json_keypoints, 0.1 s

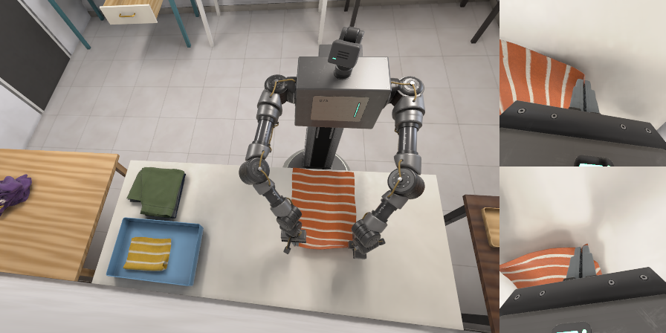R 635 -133 871, 17 14 -97, 2 -99 -14, 2. L 626 138 869, -5 0 -100, 100 2 -5, 2. Base. Camera 879 -155 2270, -41 -16 -90, -13 98 -12
{"right": {"points": [614.5, -149.8, 988.4, 635.2, -122.2, 872.9, 635.6, -144.1, 869.8]}, "left": {"points": [632.1, 138.6, 988.5, 636.5, 138.5, 868.0, 614.7, 138.1, 869.2]}, "base": [0.0, 0.0, 0.000]}

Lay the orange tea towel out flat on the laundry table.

{"right": {"points": [615.0, -150.3, 987.4, 635.7, -123.8, 871.7, 636.0, -143.6, 869.0]}, "left": {"points": [632.6, 138.6, 988.0, 636.1, 138.5, 867.7, 616.1, 138.1, 868.7]}, "base": [-0.1, 0.0, 0.000]}
